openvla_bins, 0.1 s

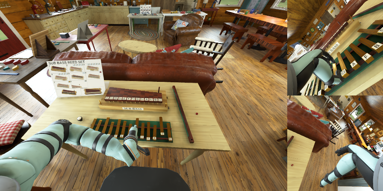R 478 -137 323, 0 69 73, 53 -62 58, 81, tips 13 -10 103, 18 89 104, 3 90 105. L -50 232 595, 0 51 86, 3 86 -51, 15, tips 14 -20 91, 14 -59 91, 5 -37 63. Base. Camera 1449, 0 -69 -73

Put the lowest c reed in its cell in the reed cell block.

128 128 128 128 128 128 255 128 128 128 128 128 128 128 128 128 129 129 130 128 127 128 48 128 128 128 128 128 128 128 128 128 128 128 128
